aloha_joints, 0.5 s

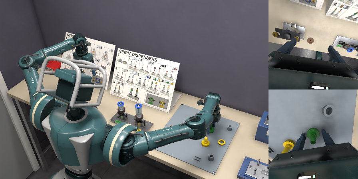R joints 90 45 -108 56 -80 77 -74, 572 -408 904, -1 -1 -100, 99 -11 -1, 56. L joints 122 57 -108 92 -73 99 -147, 467 333 1121, 0 0 -100, 0 -100 0, 110. Torso joints 411. Base. Camera -631 -781 2175, 64 45 -62, 53 -85 -7
[2.125, 1.000, -1.879, 1.603, -1.274, 1.725, -2.559, 1.00, 1.579, 0.783, -1.880, 0.970, -1.401, 1.336, -1.299, 0.51, 0.411, 0.000, 0.000, 0.000]

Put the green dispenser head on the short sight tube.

[2.125, 1.000, -1.879, 1.604, -1.274, 1.725, -2.559, 1.00, 1.587, 0.788, -1.879, 0.981, -1.402, 1.343, -1.292, 0.32, 0.411, 0.000, 0.000, 0.000]
